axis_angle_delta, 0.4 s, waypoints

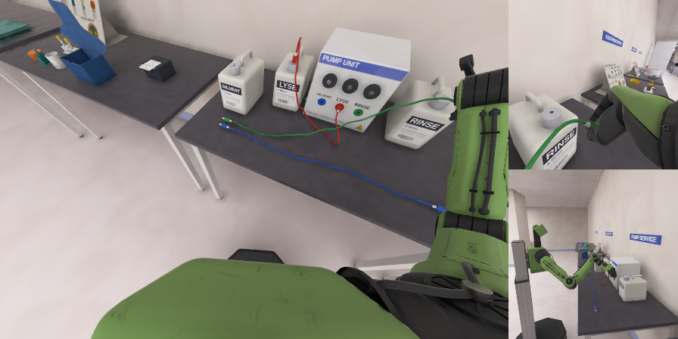R 548 -558 220, 48 -22 -85, -5 -97 22, 4, tips 11 33 124, 16 61 125, 6 44 66, -10 42 59. Base. Head 4 58. Camera 119 4 548, 53 4 -85, 7 -100 0

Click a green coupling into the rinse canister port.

position: 3.9 -1.6 2.5; rotation: 0.50 -0.78 -0.39 16.5; gripper: 0.0; thumb: 0.4 1.6 -0.5; index: 0.2 -1.3 -0.5; middle: 0.0 0.1 -0.1; ring: 0.0 0.0 -0.1
base: 0.0 0.0 0.0
